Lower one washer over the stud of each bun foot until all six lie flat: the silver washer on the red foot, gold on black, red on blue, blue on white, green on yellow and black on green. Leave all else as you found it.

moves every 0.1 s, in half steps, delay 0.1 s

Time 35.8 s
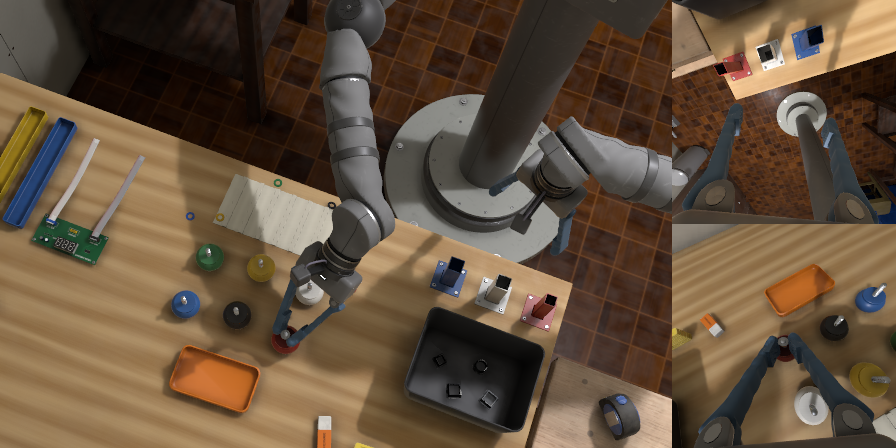C570 R495865332453571447425500566015e522807449 L595842376500600500433500574124e676790362

hold
hold
hold
hold
R500494500
R500488500
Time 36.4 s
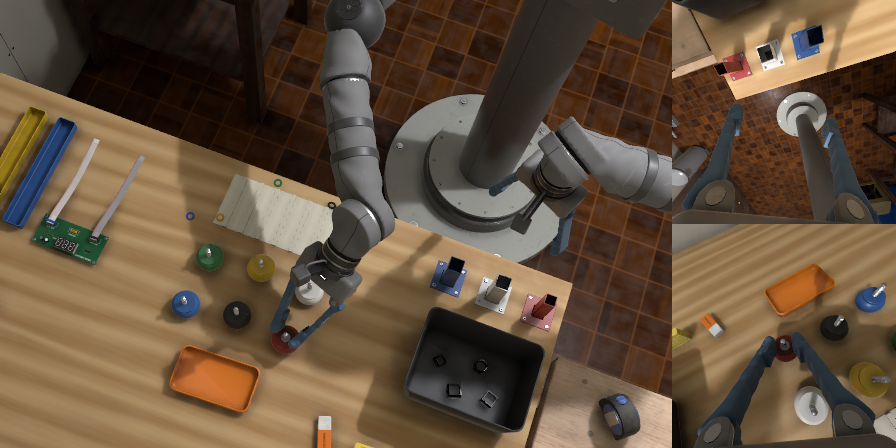C570 R495865332453571447425500566025e522807449 L595842376500600500433500574124e676790362

R496468506500502500500
R491444518500506498500
R479436541502516496500e457470522
R468452565502532492500
R455474590504550490487
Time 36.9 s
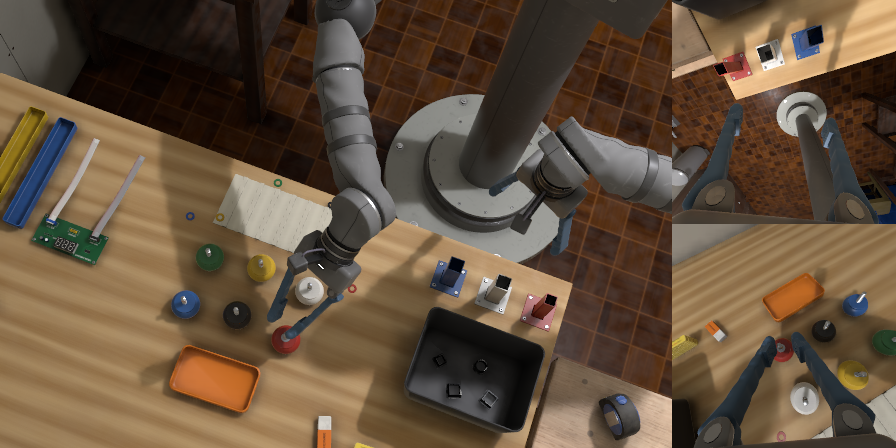C570 R493856337451572450430501571025e516804452 L595842376500600500433500574124e677790362

R446492612505566486500
R441498628505576484500
R437502636507580482500
R437502638507582482500
R435502640507584482500e477496521
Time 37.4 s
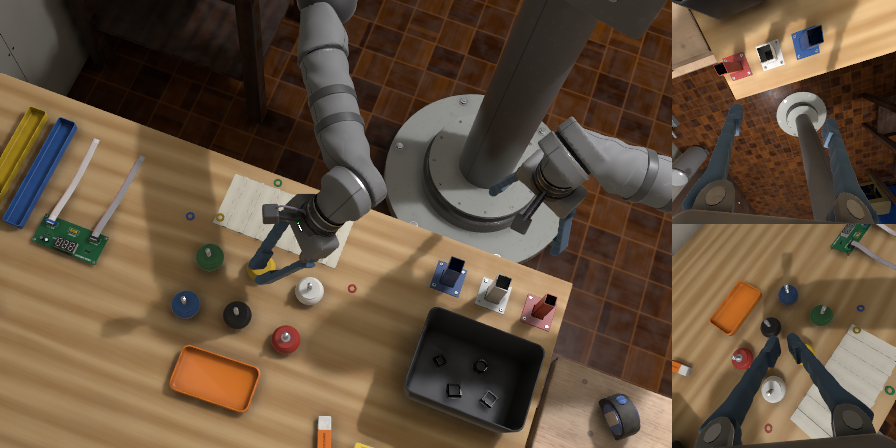C570 R481855361442579479472505596012e510804458 L595842376500600500433500574124e677790362

R441514634507584482500e483496517
R447534624507582484500
R459554596507574484500
R478570561507564486500
R491564532506548490500
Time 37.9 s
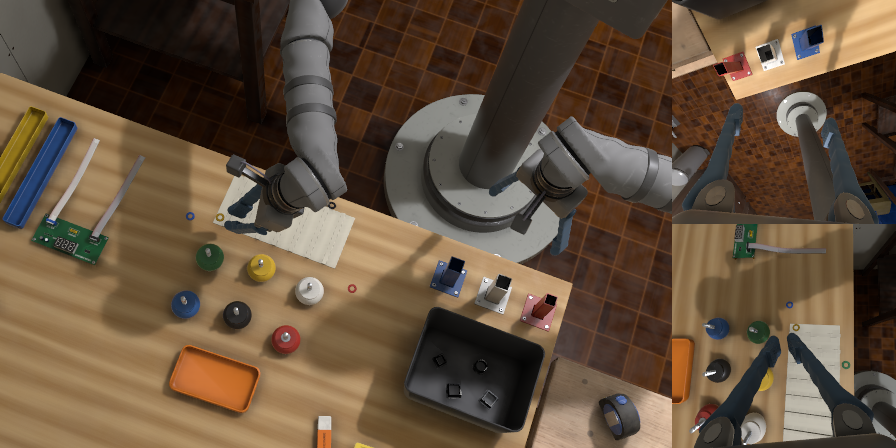C570 R471862383450586511524502597012e509805460 L595842376500600500433500574124e677790362

R501542514
hold
hold
hold
hold
hold
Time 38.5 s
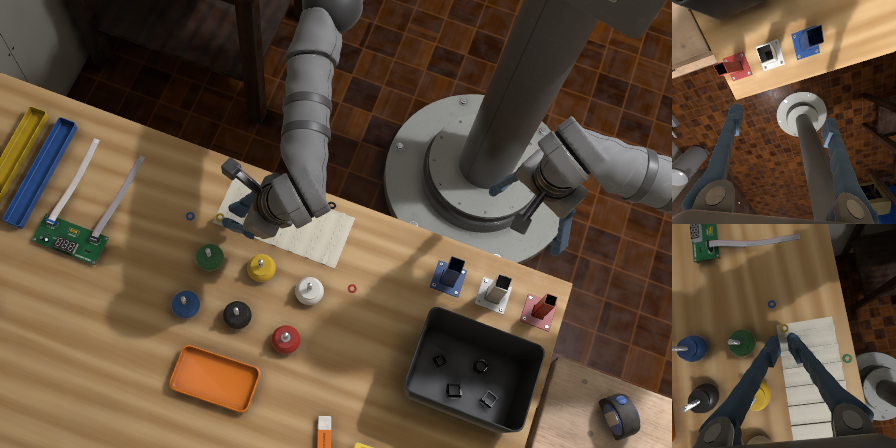C570 R471867385453586518536500593012e513806456 L595842376500600500433500574124e676790362

hold
R480508505
R460514511
R445518518
R445520518
R460520513
R478522507
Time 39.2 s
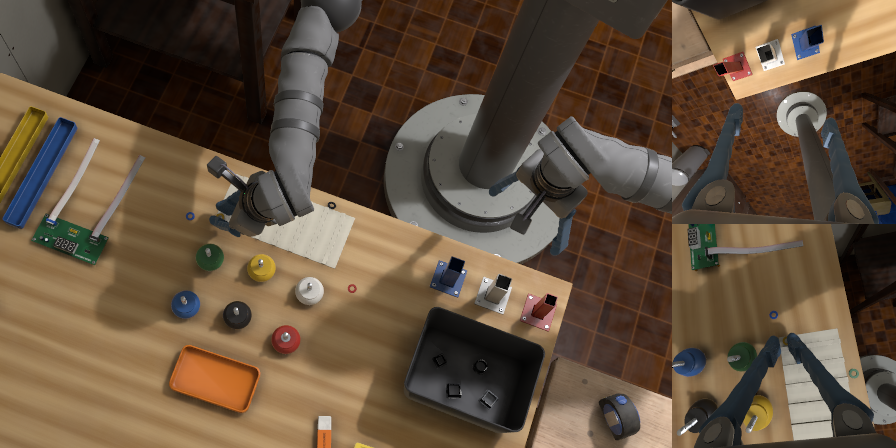C570 R463870388454587519536499593012e513806456 L595842376500600500433500574124e677790362

R492522504
R498522500
R500516500
hold
R500510502
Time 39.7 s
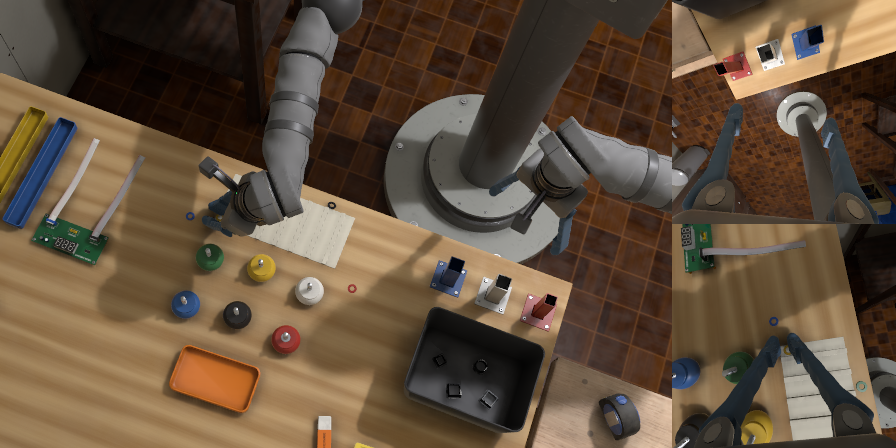C570 R461873388453586519536499593012e513807456 L595842376500600500433500574124e676790362

R500510504
R502510506
R502510506
R502510508
R502510508
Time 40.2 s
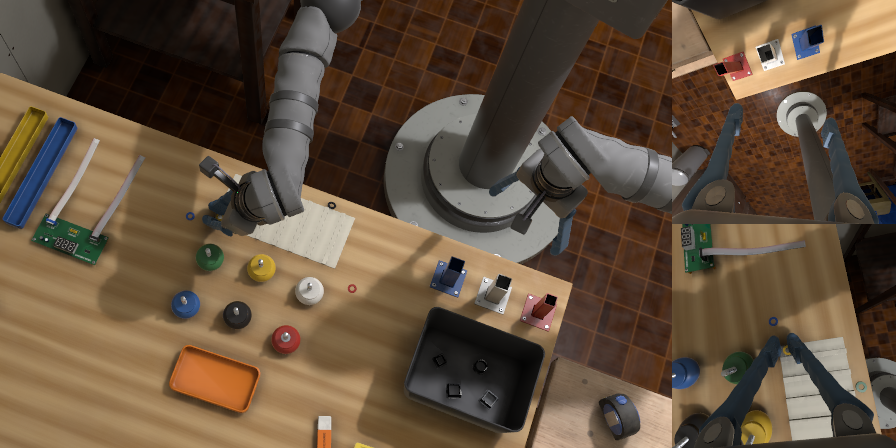C570 R462873389453586518536500593011e512807457 L595842376500600500433500574124e677790362

hold
R500510504500500500489
R500508502
hold
hold
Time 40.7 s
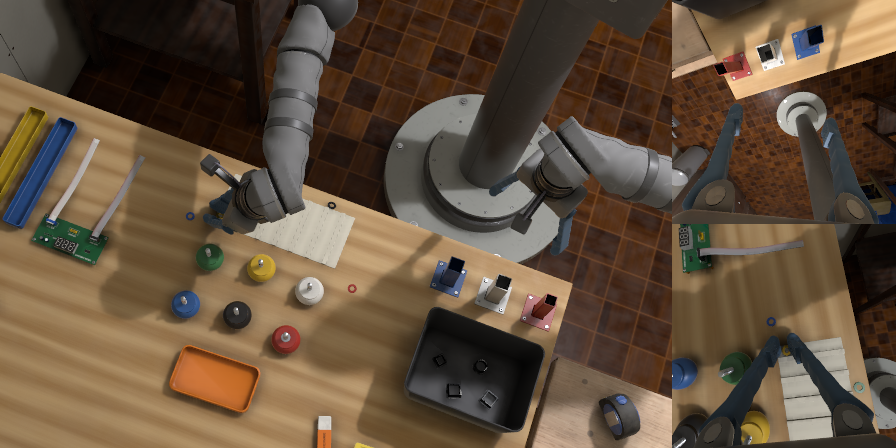C570 R462873389453586518536500593002e511808458 L595842376500600500433500574124e676790362

hold
hold
hold
R500502502
R500500502
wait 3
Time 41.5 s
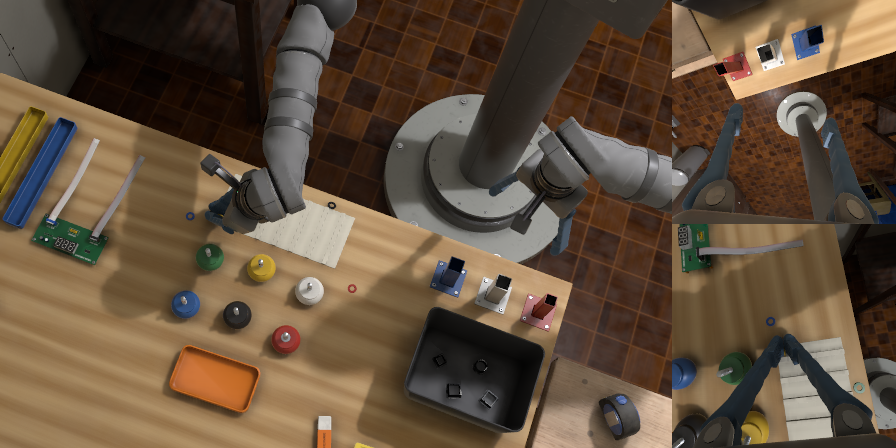C570 R462873390453586518536500593001e511808459 L595842376500600500433500574124e676790362

R508490496
R514482491
R518486489
R516500491
R512508496
R506510498
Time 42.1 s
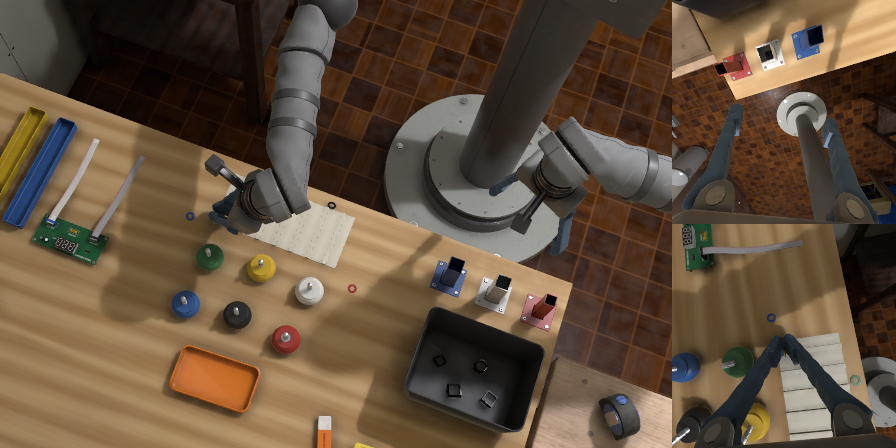C570 R464872388453586518536500593001e512808458 L595842376500600500433500574124e676790362

hold
R500502500500500500510
R500502500500500500504
R500500500500500500517
R500498500
R500492500498502498500
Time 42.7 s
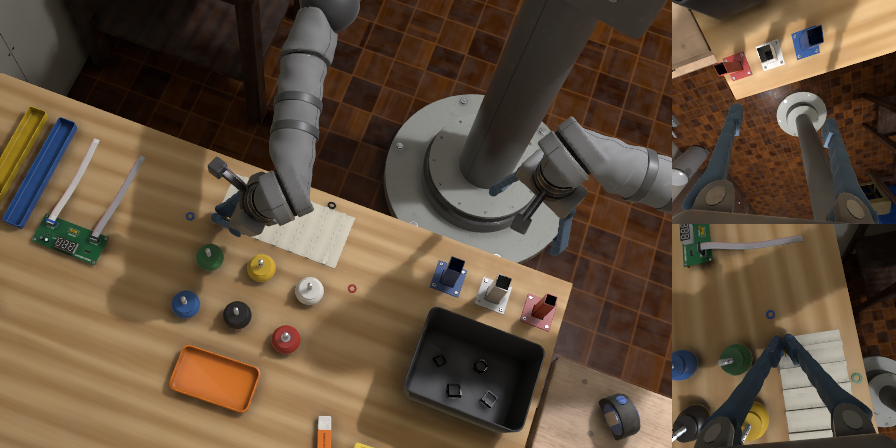C570 R465872388453586518536500593013e512808458 L595842376500600500433500574124e676790362

R500486498494508496500
R500478500486516493500
R502476498474528489500
R502482498461540483500
R504488498451550478500e446500560
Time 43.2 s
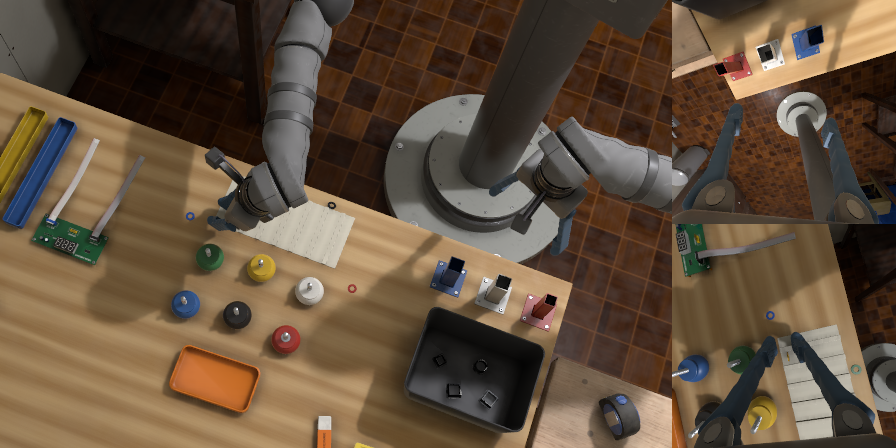C570 R465869388460591513548509587023e508807461 L595842376500600500433500574124e677790362

R504490498443556474500
R504490498441560472500
R504490500439562472500
R506492500439562472500
R506494502439562472500
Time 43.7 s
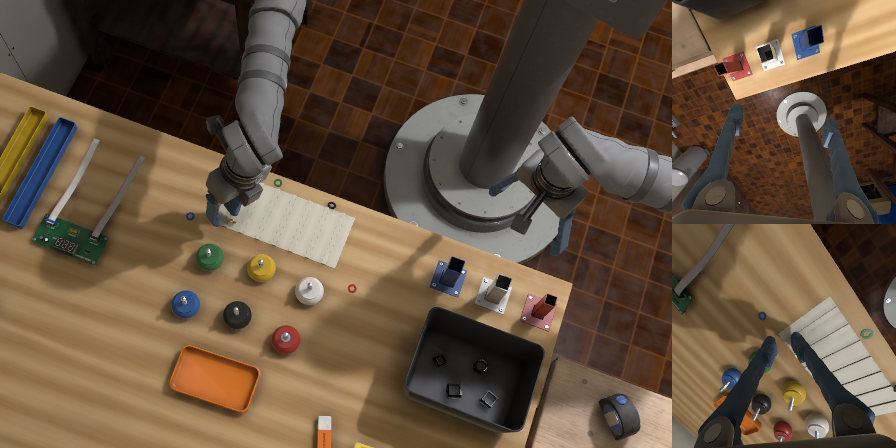C570 R466867387477596486581527553023e497810478 L595842376500600500433500574124e677790362

R506496502439560472500
R506498502439560472500
R504500502439560472500
R504500504439560472500
R504500504441558472500
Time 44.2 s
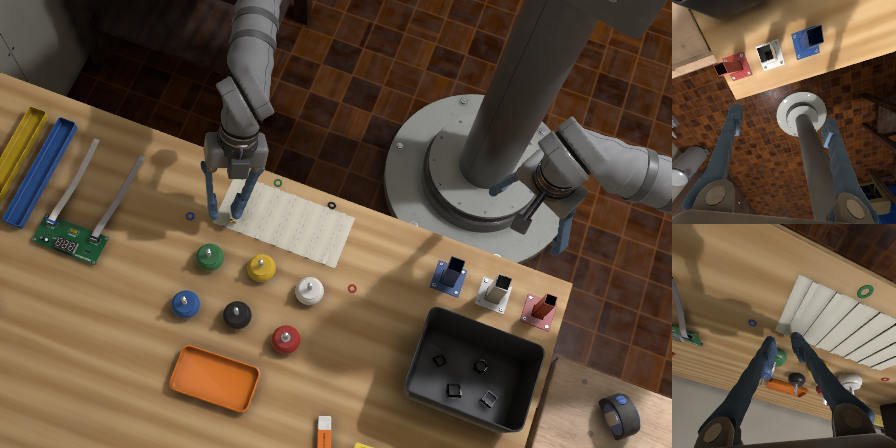C570 R468867388481588455598522502023e492819499 L595842376500600500433500574124e677790362

R504500504443556474500
R502498502449550478500
R502498502457540482500
R500498502472526489500
R502500502
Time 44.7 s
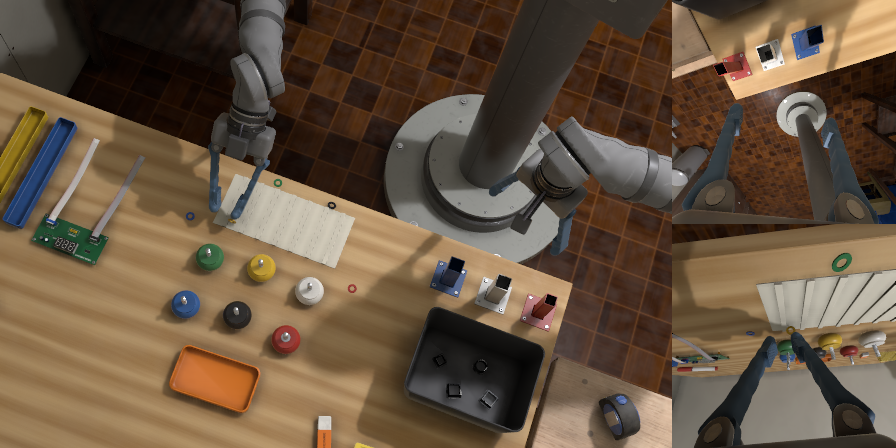C570 R468867388475572436594502466023e493827513 L595842376500600500433500574124e677790362

hold
hold
hold
hold
hold
R500502498508484504493
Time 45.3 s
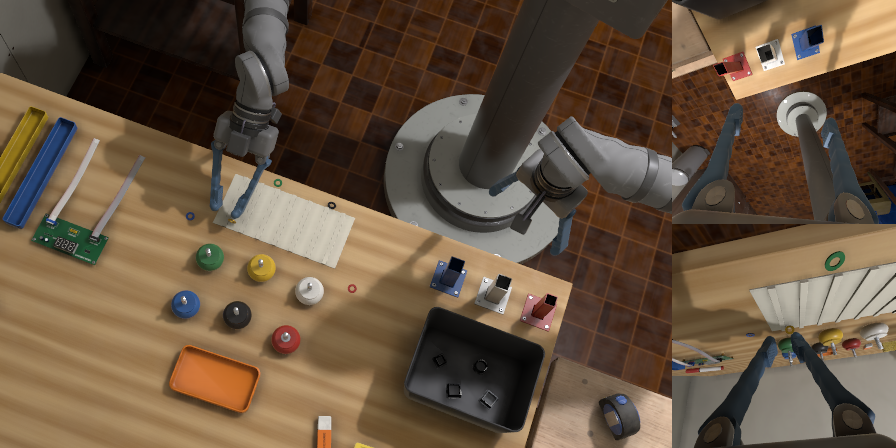C570 R468867388474571434593500464023e494828514 L595842376500600500433500574124e676790362

R502502496518468507500
R504500494528446513500
R506500494537430515500
R508502494543420518500
R510502494545416518500
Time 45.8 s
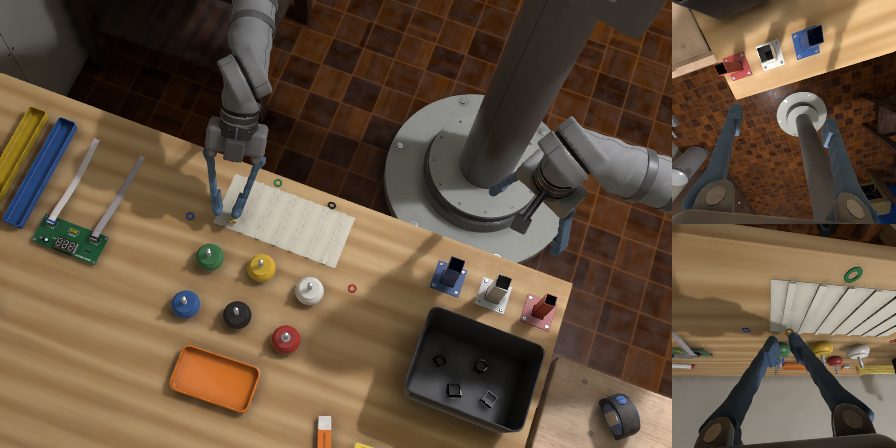C570 R469868388490581443599512500016e491821507 L595842376500600500433500574124e676790362

R510500494547412518500
R508500496547412520500
R508500496547412520500
R508500498547412520500
R506500498547414520500
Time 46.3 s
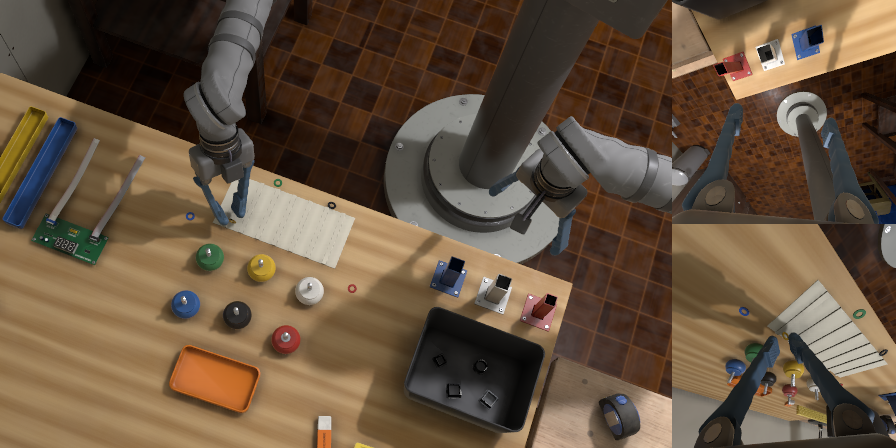C570 R470868387505595471578515561016e494812485 L595842376500600500433500574124e676789362

R504500498545416520500
R502500498541426519500
R502502500535440515500
R500512500522462511500
R500526500512480508500
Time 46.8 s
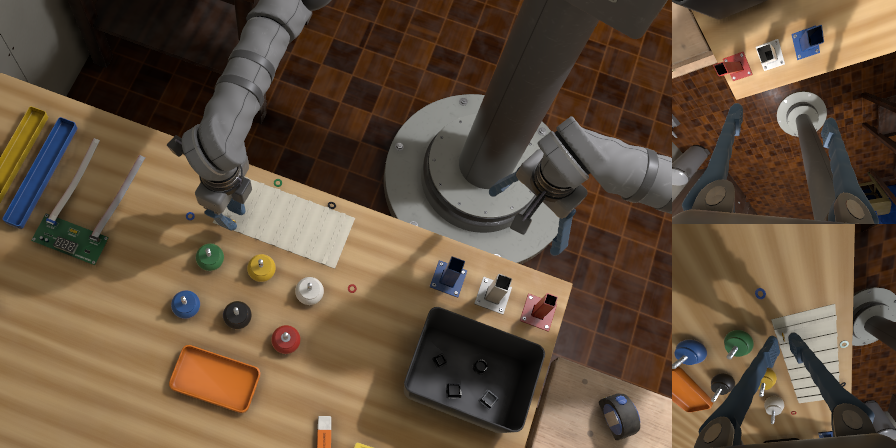C570 R471869386502600498539501592016e505803463 L595842376500600500433500574124e676790362

R498532502
R500530500502498502484
R500522500
hold
hold
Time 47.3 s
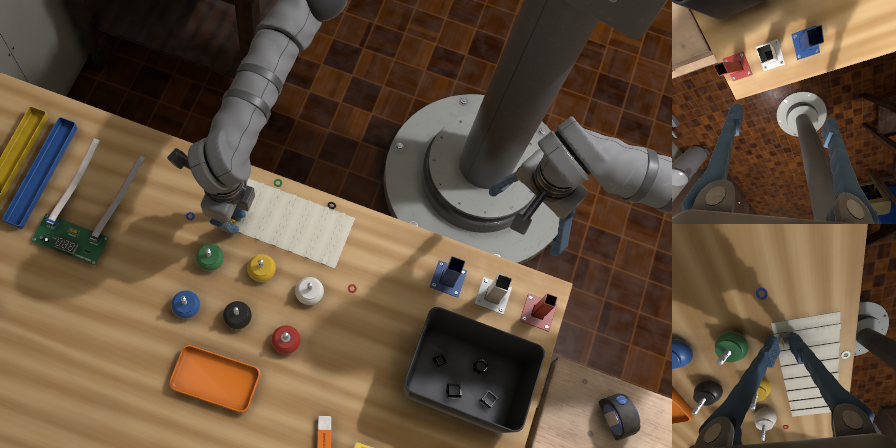C570 R471874386500600501536499593001e508804460 L595842376500600500433500574124e676790362

hold
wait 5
R492490502
R486482505
R482486507
R486500507
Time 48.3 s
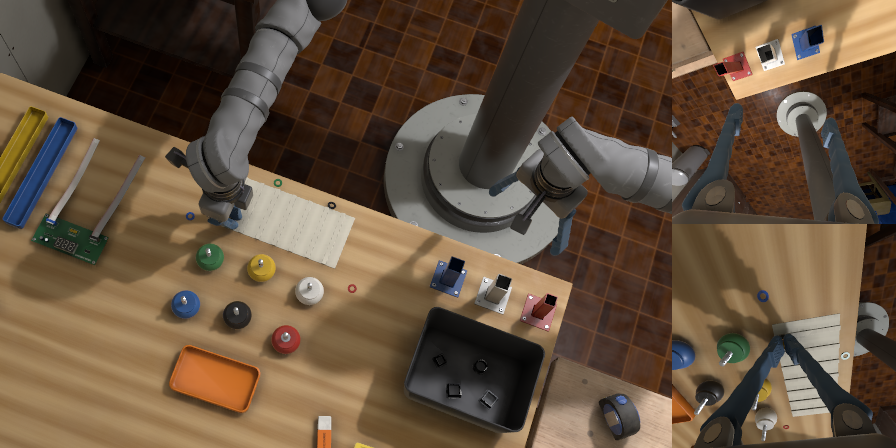C570 R469872387500600501536499593001e508803460 L595842376500600500433500574124e677790362

R490508504
hold
R498504500
R500502500500500500510
R500502500500500500504
R500500500500500500517
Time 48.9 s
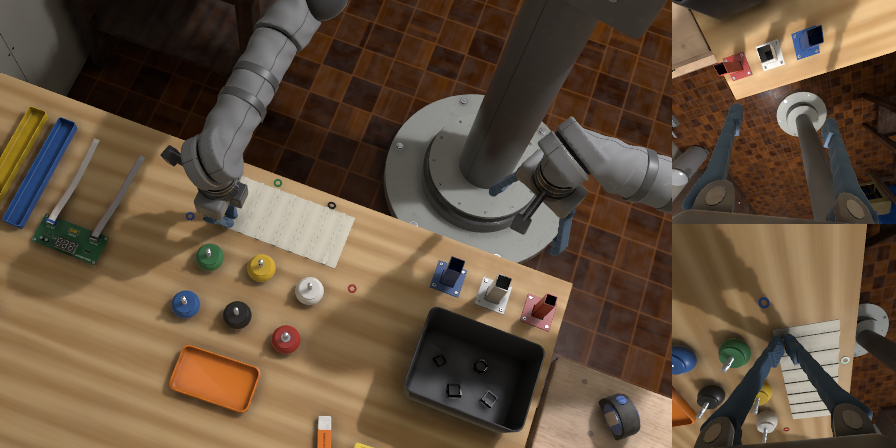C570 R468873387500600501536499593001e508803460 L595842376500600500433500574124e676790362

R500498500
R500492500498502500500
R500482500494508498500
R500476498490520496500
R500476498482536491500
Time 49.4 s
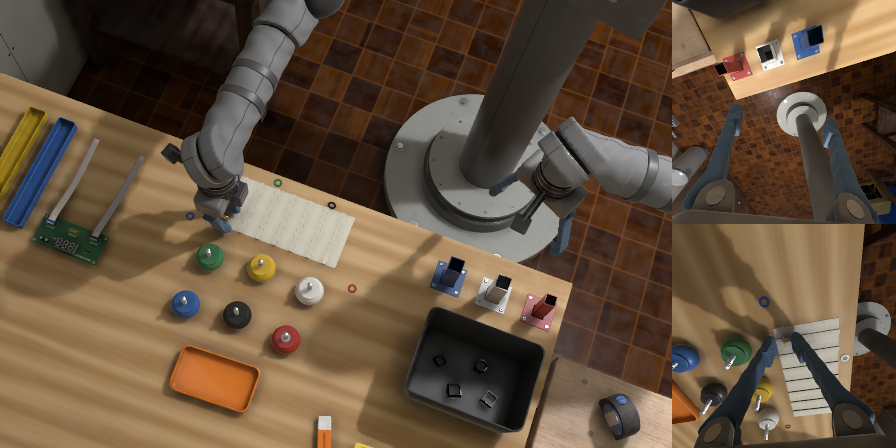C570 R468871387500600498540502592023e506803463 L595842376500600500433500574124e677790362

R502482496474552487500
R500484496465564483500
R500486498459572481500
R500486500457576482500e448542620
R502490502457578482500e456540622
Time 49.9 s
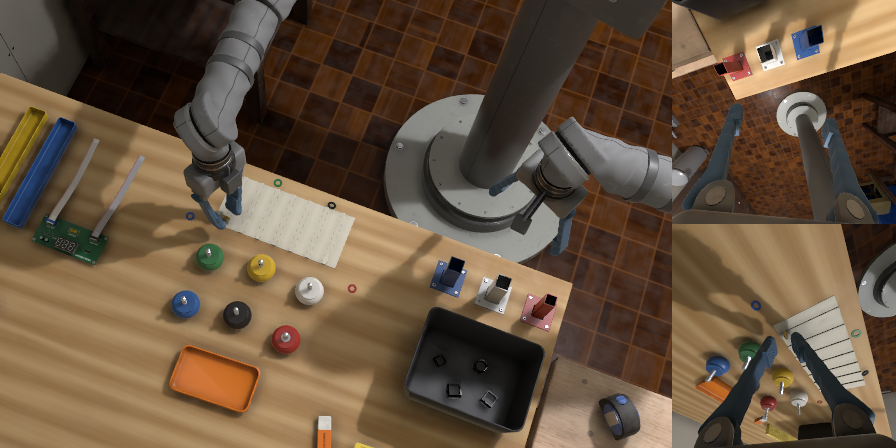C570 R468868386504597474575514565023e495810481 L595842376500600500433500574124e677790362

R502492504457578480500
R502496504457578480500
R502498506455578480500
R502500506455578480500
R500500506457578480500
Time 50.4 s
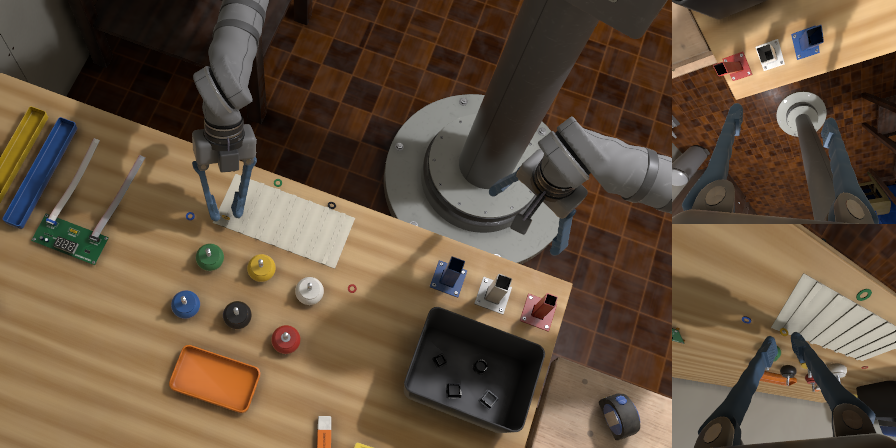C570 R468867387493585447598515510023e491819503 L595842376500600500433500574124e677790362

R500500506459574481500
R500500506463564483500
R500500504470552487500
R500500504480534493500
hold
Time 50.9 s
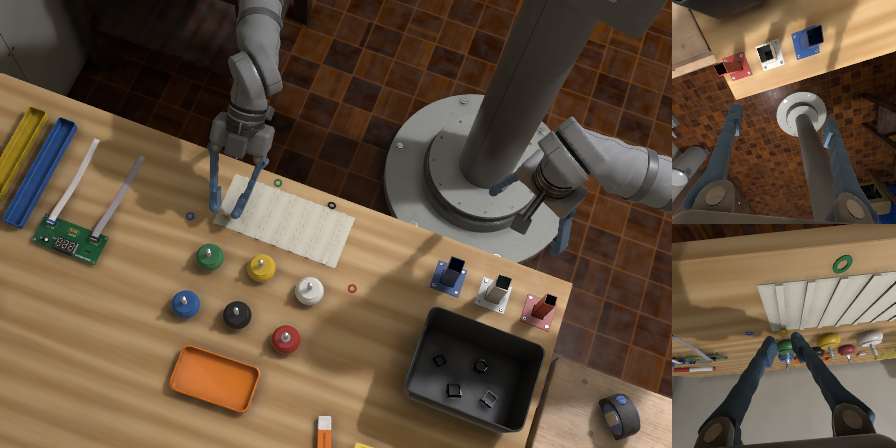C570 R468867388476572435594501467023e492826514 L595842376500600500433500574124e677790362

R500500500
hold
hold
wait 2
R496514490
R493526482
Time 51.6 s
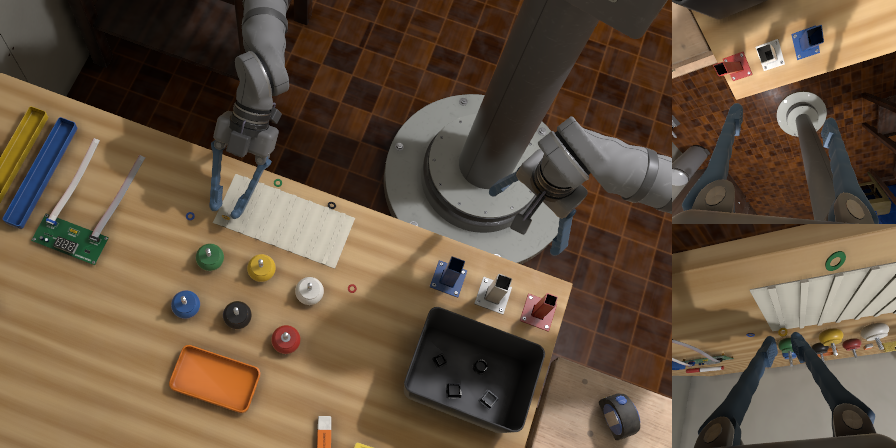C570 R468868388474571434593501464023e493827514 L595842376500600500433500574124e676790362

R493532482
R494528488
hold
hold
hold
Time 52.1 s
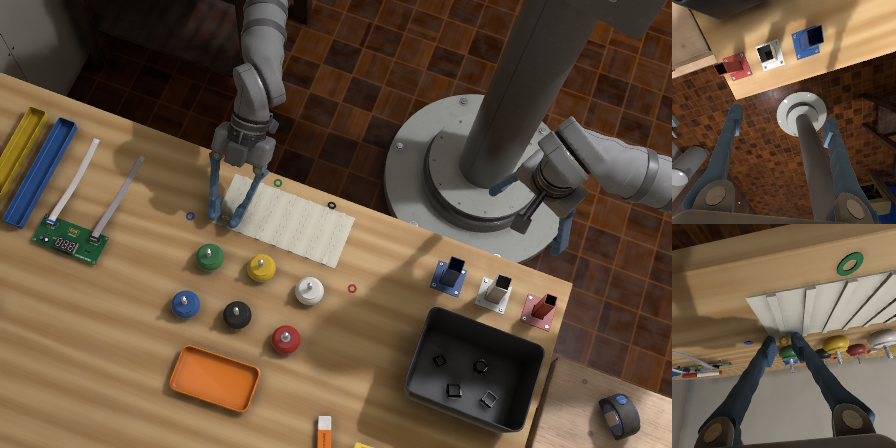C570 R467872386474571434593500464023e494828512 L595842376500600500433500574124e676790362

hold
R500500500500500500488
hold
hold
hold
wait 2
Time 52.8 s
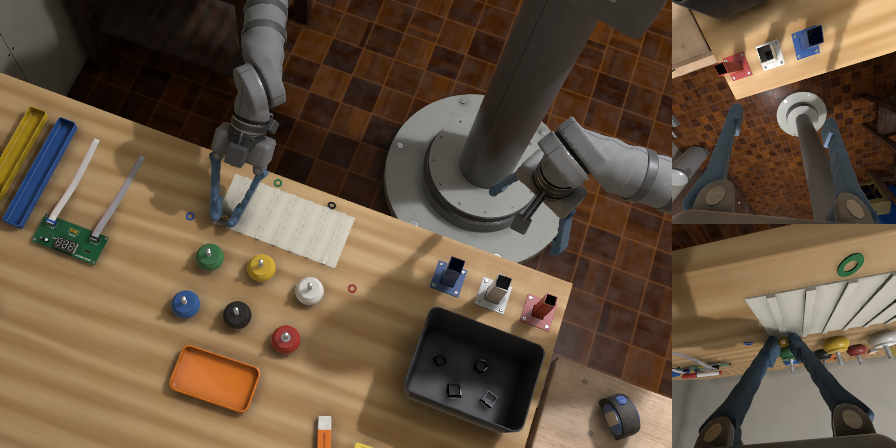C570 R467872386474571434593500464015e494828512 L595842376500600500433500574124e676790362

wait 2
R500494500
R500486500502498502500
R500470500506490512500
R500456500515478523500
R500442500526462543500
R502432496536448559500
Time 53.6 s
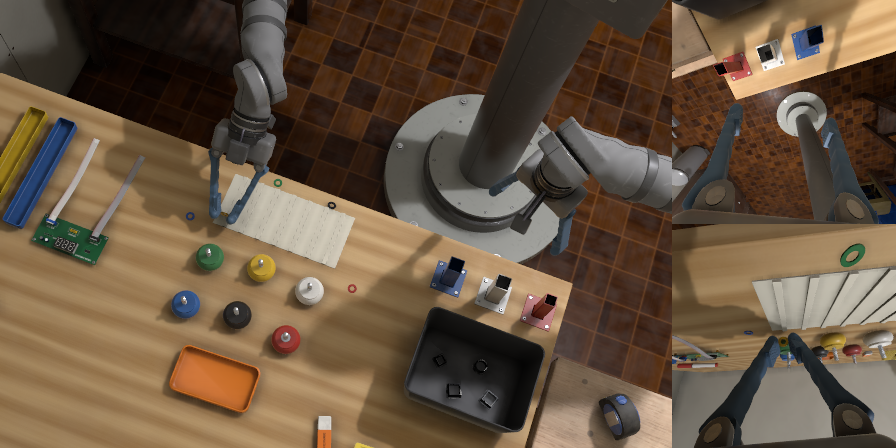C570 R467866386473572436596513474015e492825511 L595842376500600500433500574124e676790362

R507430482545438570500
R515438465549432578500
R524456447551430582500
R530474435551428582500
R535488427553428580500
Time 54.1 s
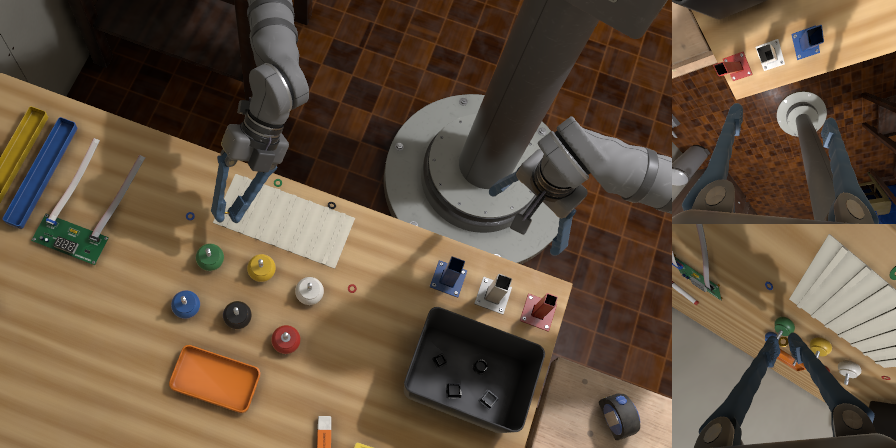C570 R470855379461574445574560528015e491816498 L595842376500600500433500574124e676790362

R537496423557426576500
R539500423563426572500
R539500425568426566500
R539500425572426563500
R539498427574428561500
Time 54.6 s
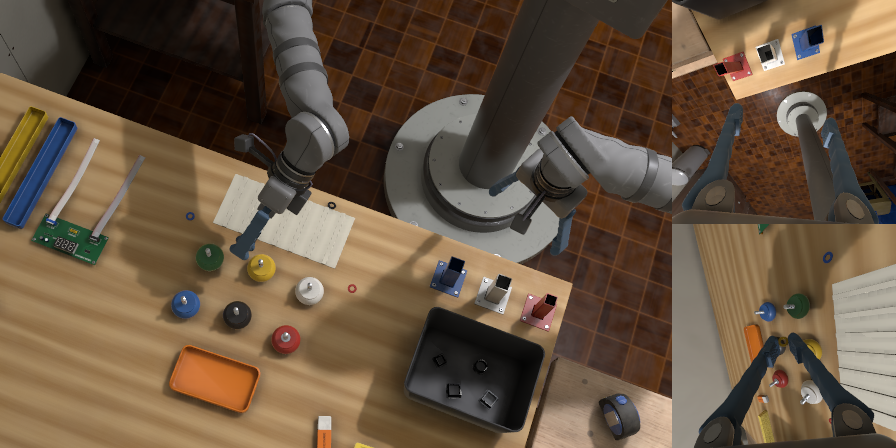C570 R478855363450574455513558581015e498809475 L595842376500600500433500574124e676789362

R537500427574428559500
R535502429572430557500
R530510441564438552500
R522516455552450542500
R513514474531468529500
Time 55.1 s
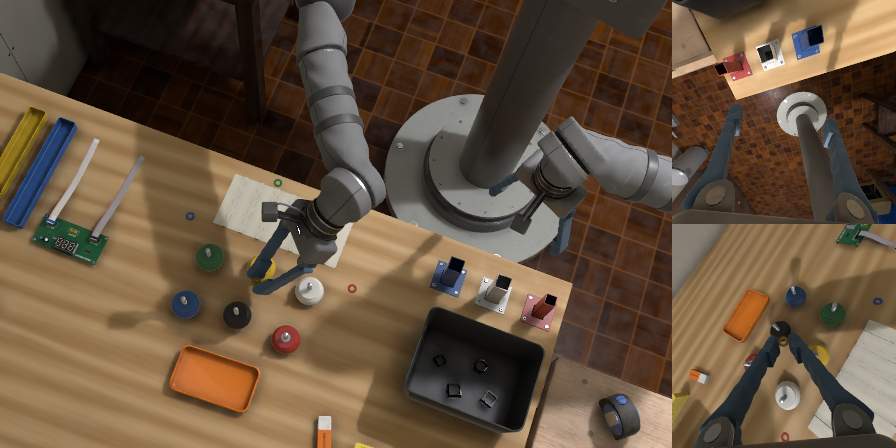C570 R484856350440572466459509591015e513803455 L595842376500600500433500574124e676789362

R506508488517482515500
hold
hold
hold
hold
hold
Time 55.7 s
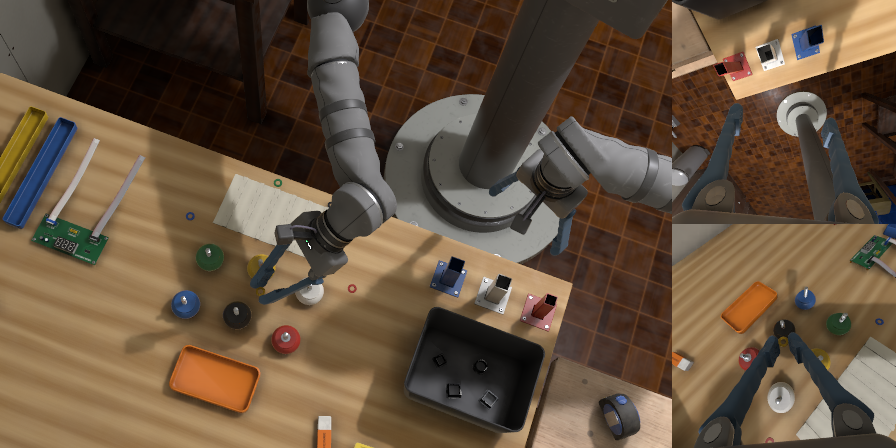C570 R485857348438571466452499587015e515803453 L595842376500600500433500574124e676790362

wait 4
R473510485
R447520470
R437528464
R445530470498500500500
R465524481
R482518491
